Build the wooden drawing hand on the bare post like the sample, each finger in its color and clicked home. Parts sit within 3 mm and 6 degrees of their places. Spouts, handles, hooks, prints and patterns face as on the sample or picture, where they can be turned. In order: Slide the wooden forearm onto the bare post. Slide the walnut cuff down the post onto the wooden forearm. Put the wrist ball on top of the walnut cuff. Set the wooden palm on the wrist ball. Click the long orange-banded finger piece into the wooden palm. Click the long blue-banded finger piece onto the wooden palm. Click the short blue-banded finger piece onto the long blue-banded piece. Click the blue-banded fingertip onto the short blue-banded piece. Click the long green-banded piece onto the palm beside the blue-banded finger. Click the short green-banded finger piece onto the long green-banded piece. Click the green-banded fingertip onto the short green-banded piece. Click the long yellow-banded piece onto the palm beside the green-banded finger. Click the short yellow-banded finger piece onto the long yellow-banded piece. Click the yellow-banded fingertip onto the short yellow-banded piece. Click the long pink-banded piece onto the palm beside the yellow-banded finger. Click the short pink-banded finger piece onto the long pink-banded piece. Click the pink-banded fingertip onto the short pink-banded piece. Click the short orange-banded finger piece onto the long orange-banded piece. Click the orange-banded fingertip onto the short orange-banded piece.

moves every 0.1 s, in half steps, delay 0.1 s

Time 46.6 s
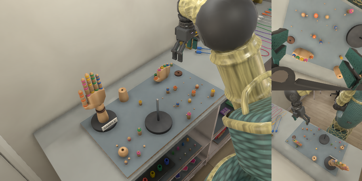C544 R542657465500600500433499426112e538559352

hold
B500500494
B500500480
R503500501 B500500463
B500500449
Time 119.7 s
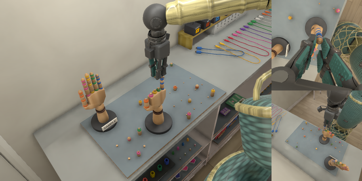C544 R508644419500600500564500423014e626575407

R500514500
R500514500
R501516502
R501518502
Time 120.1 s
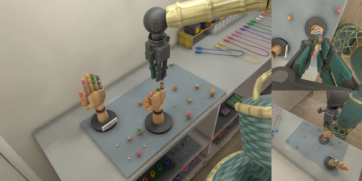C544 R508646420500600501564500423014e626575408

R501522502
R501524502
hold
hold
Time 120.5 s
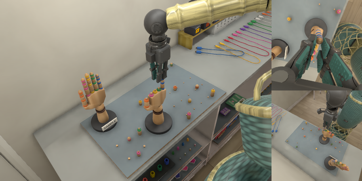C544 R508648420500600501564501423014e626575408

hold
R496508498
R495502496498500501522
R495500496
hold
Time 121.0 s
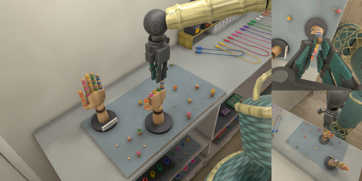C544 R508647419500600501564501423030e626575408

hold
hold
hold
R500480500
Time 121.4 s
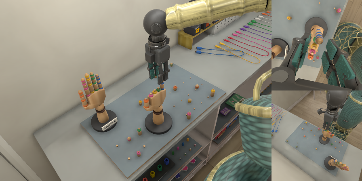C544 R508648419500600500564500423036e626575408

R495464496
R470476478500498500500e472492496
R441502461500496500500
R423530450499494498500
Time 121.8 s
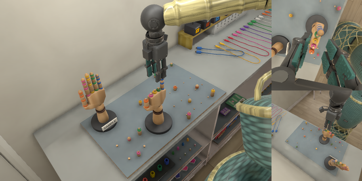C544 R501644415500600500565500424036e620573406

R423546446499494498500
R429558447500494500500
R433568451499494503500e425504508
R440578459499492503500e428510513
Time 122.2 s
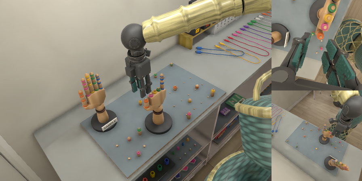C544 R486655404501600500569500427036e602572406

R449586465500492500500e431514514
R459594471500494500500e437516515
R469598476499494503500e445520517
R483604487499494503500e454522521
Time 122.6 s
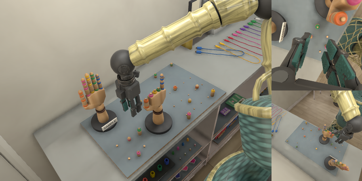C544 R476675398501600500573499431036e587575409

R495604496499494503500e461526524
R505602504500494500500e469528526
R512592509500494500500e477526523
R514568508e488520519
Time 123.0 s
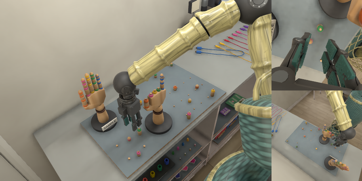C544 R477697398501600500576499435036e579581414

R511542507501498502500
R507520503
hold
hold
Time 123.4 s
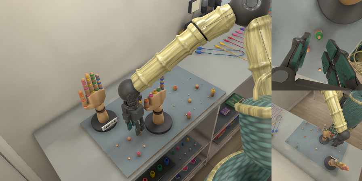C544 R478703399500600500576500435036e579582415

hold
R500514500
R500530500
R500544500
R499550498
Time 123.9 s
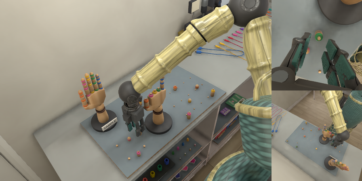C544 R478707399500600500576500435036e576584416

R502544499
R502532499500498500464
R500516500
hold
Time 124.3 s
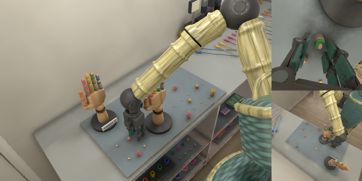C544 R479716399500600500577500436021e572586417

R500498500
hold
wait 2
R499482498e511498503
R497462502
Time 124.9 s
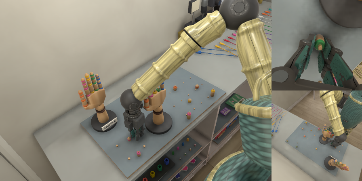C544 R479716399500600500577500436018e573586417

R488444519500504500500
R480434536
R476424545500506500500
R480416547500506500500e526492501
